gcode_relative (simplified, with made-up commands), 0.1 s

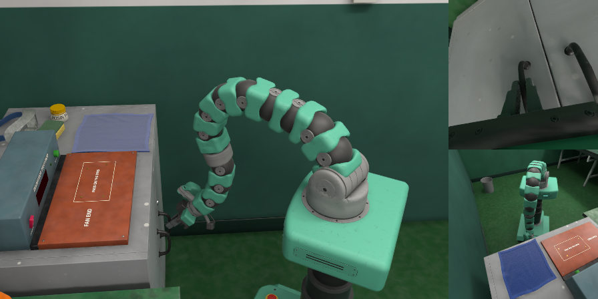R 587 -7 500, 69 19 -70, -28 96 -1, 11. Camera -109 1040 1664, 35 -75 -56, -90 -43 2

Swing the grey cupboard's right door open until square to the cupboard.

G91 G1 X-10.1 Y-10.2 Z0.1 A-0.3 B0.3 C2.0 S0.0
